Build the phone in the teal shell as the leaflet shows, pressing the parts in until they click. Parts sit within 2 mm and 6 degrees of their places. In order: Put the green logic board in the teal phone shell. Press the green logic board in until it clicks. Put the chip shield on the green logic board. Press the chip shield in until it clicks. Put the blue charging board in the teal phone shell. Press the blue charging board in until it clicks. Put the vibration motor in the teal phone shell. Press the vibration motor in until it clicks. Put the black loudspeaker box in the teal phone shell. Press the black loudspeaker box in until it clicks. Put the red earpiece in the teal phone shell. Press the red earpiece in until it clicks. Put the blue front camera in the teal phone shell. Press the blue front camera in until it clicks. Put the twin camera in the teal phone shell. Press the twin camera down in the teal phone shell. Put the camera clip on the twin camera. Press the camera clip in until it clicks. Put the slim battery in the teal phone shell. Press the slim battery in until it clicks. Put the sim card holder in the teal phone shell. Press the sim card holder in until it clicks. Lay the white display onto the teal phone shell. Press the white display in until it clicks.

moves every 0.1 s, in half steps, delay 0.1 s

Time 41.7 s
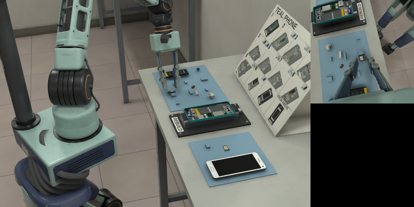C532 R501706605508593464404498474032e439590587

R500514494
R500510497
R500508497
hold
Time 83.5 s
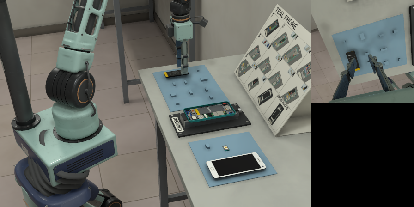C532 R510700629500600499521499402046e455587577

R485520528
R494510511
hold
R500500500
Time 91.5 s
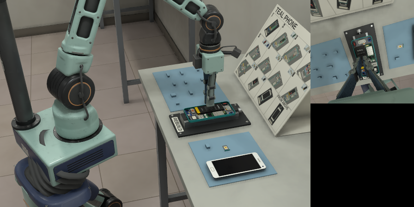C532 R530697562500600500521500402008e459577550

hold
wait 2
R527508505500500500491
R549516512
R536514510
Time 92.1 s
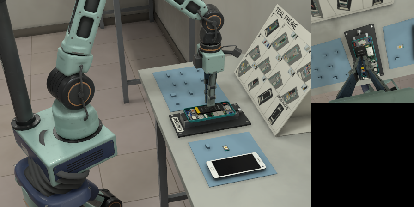C532 R534698563500600500521500402004e463580552

R511504503
hold
R500500500
hold
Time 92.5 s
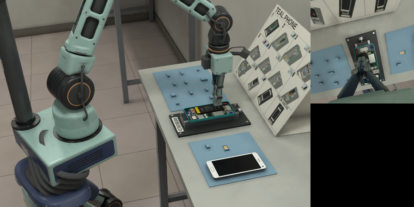C532 R537699564500600500521500402000e465581553

hold
R500506500
R500512500
R500512500
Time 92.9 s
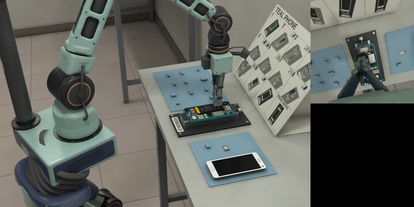C532 R537700564500600500521500402000e465581553

R500510500
hold
hold
hold
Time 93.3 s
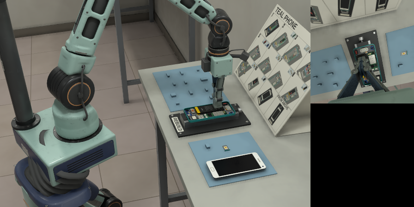C532 R537701564500600500521500402000e466581554

R497502500
hold
R496502501
hold
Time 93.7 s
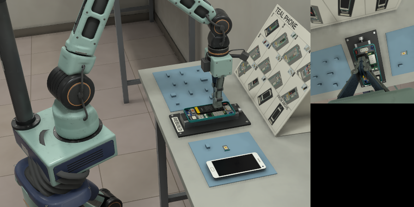C532 R537701564500600500521500402000e465581553

R497502500500500500500
R497496500
R497492500
R500492500
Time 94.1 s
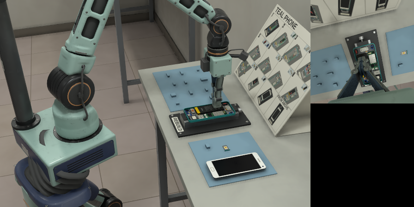C532 R536701564500600500521500402000e465581553

hold
hold
hold
R492500497
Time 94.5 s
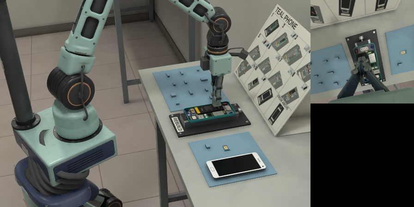C532 R536700564500600500521500402000e464581553

R482500495500500500510
R473498492500500500509
R471498492
R480500494
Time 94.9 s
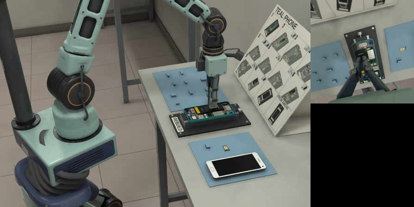C532 R531700562500600500521500402008e461578551

R493502498
R499506501
R500510500
R500512500
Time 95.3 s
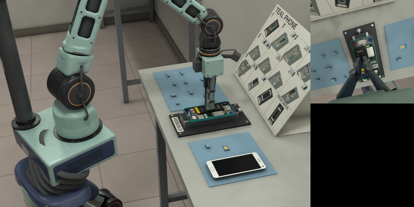C532 R530701562500600500521500402008e461578551

R500510500
R500516500
R500518500
R500518500
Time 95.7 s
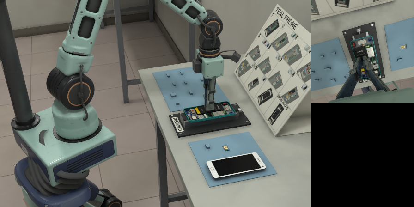C532 R530701562500600500521500402008e461579551

hold
hold
R500502500
R500486494500502500517
R504468477501514499500
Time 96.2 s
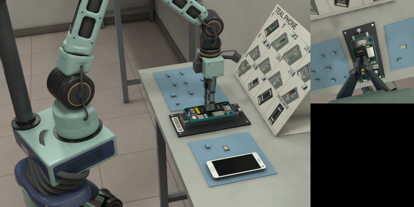C532 R530701562499600500521500402008e461579551

R509456454500528497500
R512468437499548499500
R515486428500564500500
R517500424500570500500
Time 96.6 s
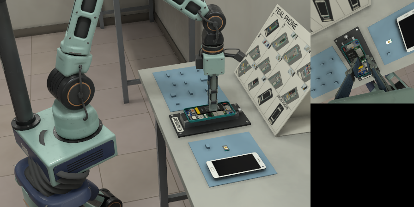C532 R532694552501600500494500400025e458577548

R515506423499570501500
R515510426499570499500
R515514426499572499500
R514520427499570499500
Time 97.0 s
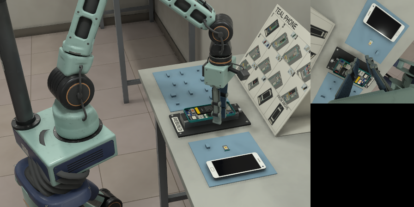C532 R536696533500600499437500422025e463578547

R515524428499568499500
R513530435499568499500e538522514
R510532447497564497500
R507528466497550497500
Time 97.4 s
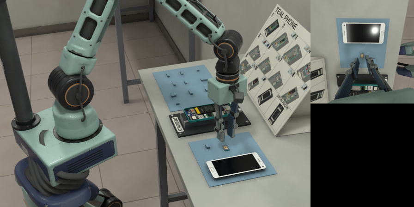C532 R538701520500600498409499458025e469582548

R503522483499534499500
R502512493499516499500
hold
hold
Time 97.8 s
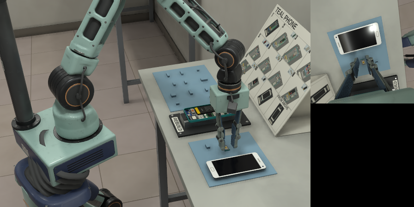C532 R539705516501600497402500479025e474585550

hold
hold
R500512503
R500522503501502501500
R500524503
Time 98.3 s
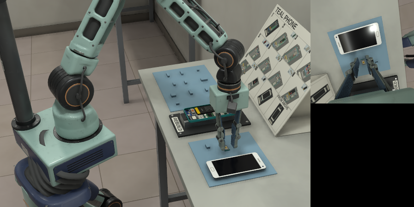C532 R539707517501600497402500479025e475586550

R500518500
R500512500
R500506500
R500506500
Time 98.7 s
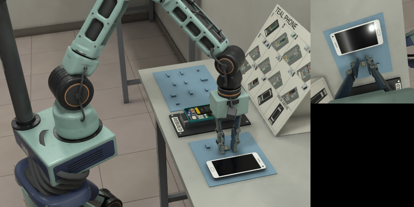C532 R539710517500600497402500480025e476587550

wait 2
R500502500
hold
R500500500
R500500500499500499487
hold
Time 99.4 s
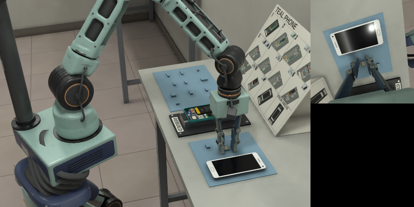C532 R539710517500600497402500480023e476586550

hold
hold
hold
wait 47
R500504500500500500514
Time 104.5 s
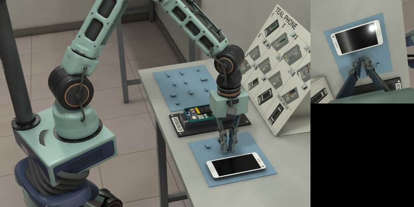C532 R539709517501600497402500480012e476586550

hold
hold
hold
R500494500
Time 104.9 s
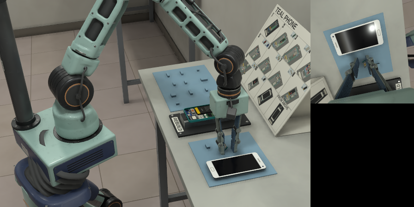C532 R539710517501600497402500480025e476586550

R500482500
R500474500
R500476500
R500486500
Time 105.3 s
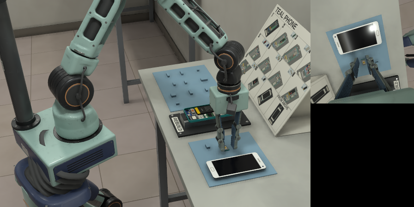C532 R539705517501600497402500480025e474585550

hold
hold
hold
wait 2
R498504504482496495500
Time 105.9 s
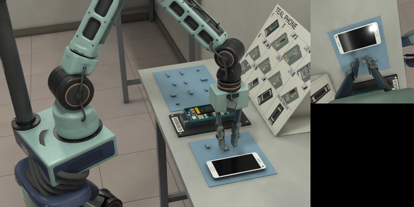C532 R539705517501600497402500480025e473584550

R497510506466492493500
R498512507473494495500
R501514499
R500516494
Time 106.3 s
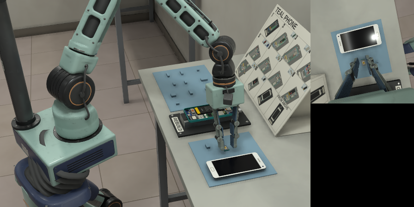C532 R539707518505598480403500476025e470585558

R500516497
R501512499
R501508499
hold
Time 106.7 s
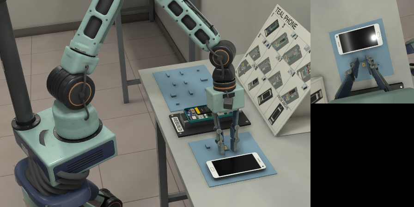C532 R539709517504598480403500476025e472586558

hold
hold
R500506500499500499490
R500506500499500499490
R500506500501500499486
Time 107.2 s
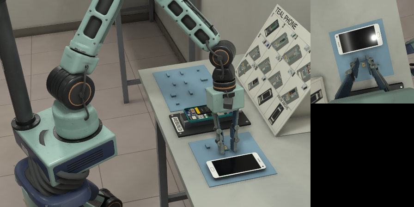C532 R539709517504598480403499476024e472587559

R503506500501500499500
R503504500
hold
R503504500500500500495
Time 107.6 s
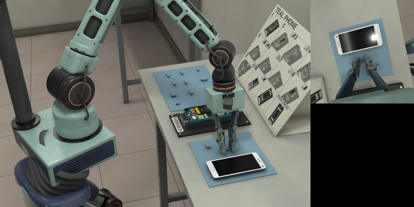C532 R539709517504598480403500476016e472586558

hold
hold
R498482504
R493460512501502499500
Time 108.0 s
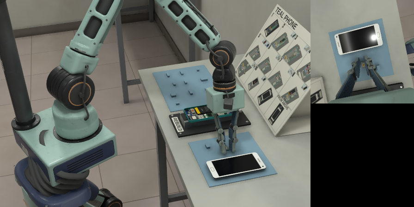C532 R539708517504598480403500476016e471586558

R472446540503502500500
R455450566503502500500
R446472583501502501500
R448498582503502503500
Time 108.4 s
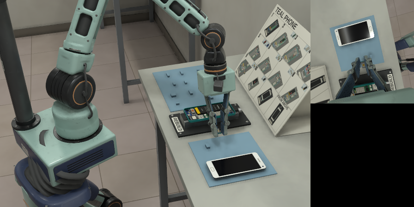C532 R532699527505598482403501477016e461580558

R464514555503502503500
R479516530504502502500
R493512512
hold
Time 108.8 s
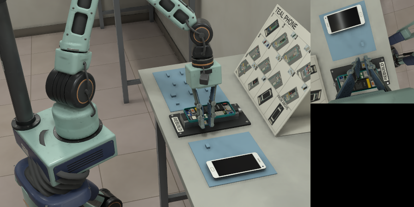C532 R525701538504599484402500479016e453578559

hold
R500500500
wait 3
R499500501
R498502507499496501500
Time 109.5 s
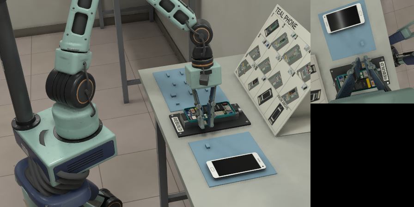C532 R525701538504599484402500479016e453578559

R498502510
R498502513
R497500511
R498500510
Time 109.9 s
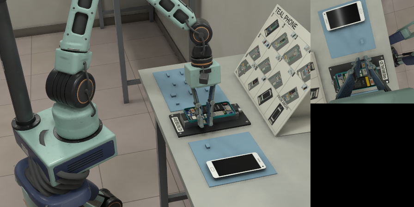C532 R524702541504599483403500477016e453579560

R498500510
R498500513
R498500513
R497500511
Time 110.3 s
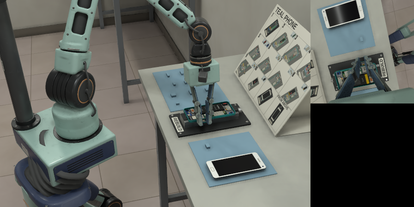C532 R524702543504599483403500477016e452579561

R498500510
hold
hold
hold
R500500500500500500510
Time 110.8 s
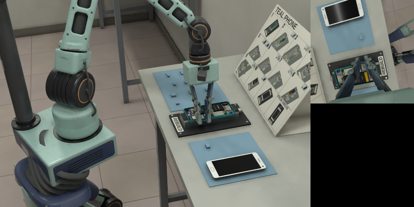C532 R524702544503599483403499477016e452579561

R500500500500500500506
hold
hold
R500500497
R502502490
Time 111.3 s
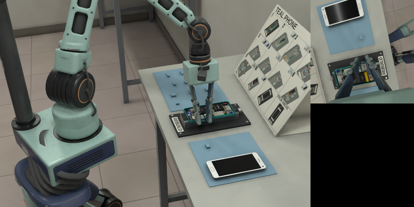C532 R524702544503599483403499477022e452579561

R502502490
R500504494
hold
R501502499
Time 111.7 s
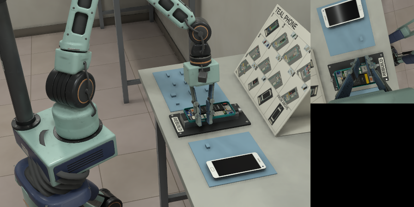C532 R524702543503599483403499477022e453579561

R501500499500500500485
hold
hold
hold
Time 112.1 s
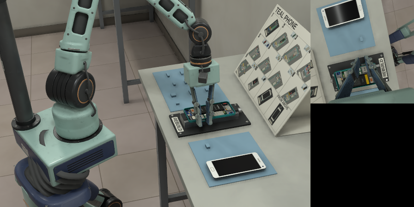C532 R524702543503599483403499477015e453579561

hold
hold
R500500503
R500500506
R498500507
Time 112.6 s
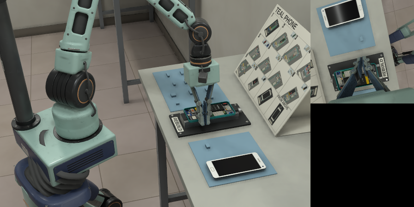C532 R524702543503599483403499477004e453579561

R498500507
R498500507
R497500508500500500497
R498500510500500500503
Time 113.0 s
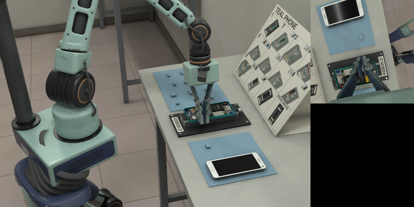C532 R524702544503599483403499477004e452579561

R497500511
R494500514
R495500515503498500497
hold
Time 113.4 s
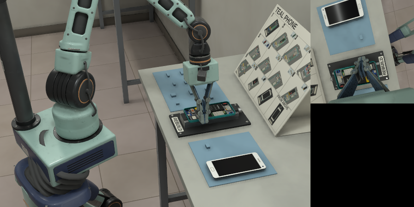C532 R524702545504598482403500477000e452579562

hold
hold
hold
hold
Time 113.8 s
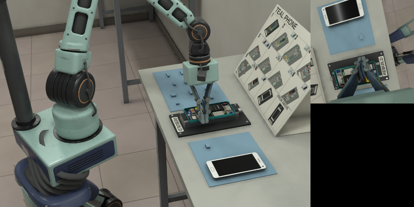C532 R524702545504598482403500477000e452579562

hold
R494500520
R494500525
hold
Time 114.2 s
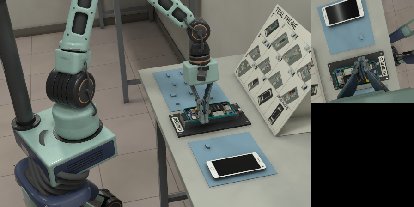C532 R524702545504598482403500477000e452579562

hold
R490500531
R490500536
hold
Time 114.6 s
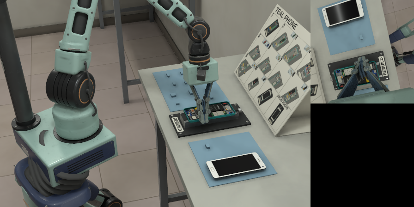C532 R524702545505598481403500477000e451579563

hold
R489502541
R489502546
R487502548508498503500
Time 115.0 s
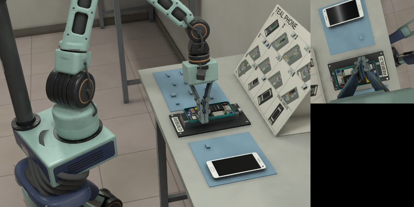C532 R524702545505598480402500478000e451579563

hold
hold
R487502553
R485502558
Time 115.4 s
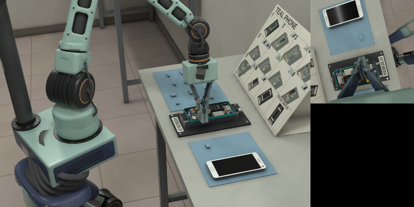C532 R524702545505598479402500478000e451579564

hold
R485502558
R498500507500500500500
hold
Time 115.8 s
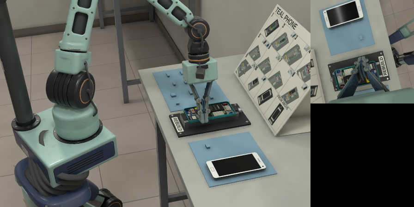C532 R524702545505597476402500479000e451580565

hold
hold
hold
R498502507511500503500
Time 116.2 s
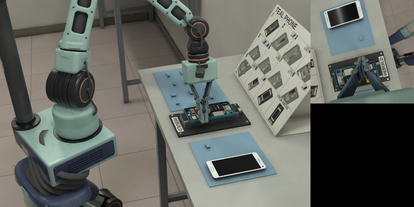C532 R524702545505597477402500479000e451580565

R498502504518500505500
R500504500524500505500
R499504499528498507500
R499506499528498507500
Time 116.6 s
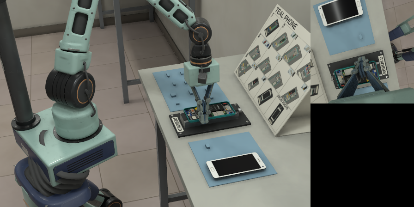C532 R524702544501600493402500478000e454578557

R499506499524500505500
R500502503514500503507
R498500507
R498500510
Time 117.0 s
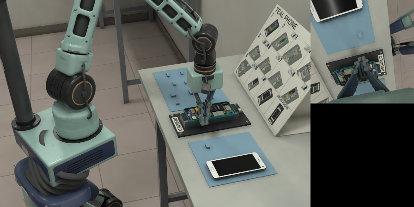C532 R524703544499600504402500478000e457578553

R498500513
R495500515501500499500
R495500518
hold
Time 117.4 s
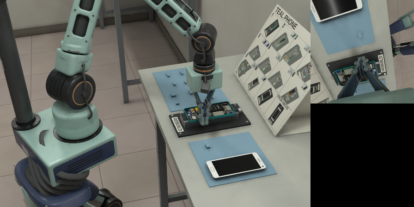C532 R524703544500600503402501479000e456578553

hold
R498494510
R503486497504498502540
R514474474503486500540
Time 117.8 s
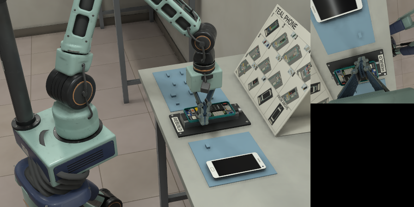C532 R524702544499600504402500478001e456577553

R526468446502470496540
R532480432502452493540
R536492430499438490540
R538500429498432489540
